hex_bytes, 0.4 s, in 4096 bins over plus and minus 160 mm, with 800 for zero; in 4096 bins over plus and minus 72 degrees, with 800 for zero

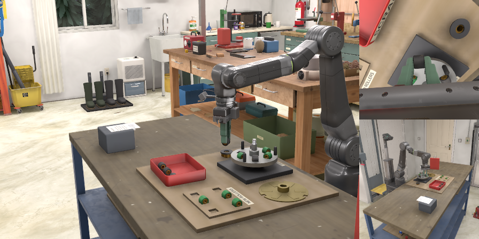R 143 504 1516, 0 100 0, 47 0 89, 19. Base. Camera 1705, -1 27 96, 100 3 0

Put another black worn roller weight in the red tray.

C4A63E8C07FC8016A2FFF800800800
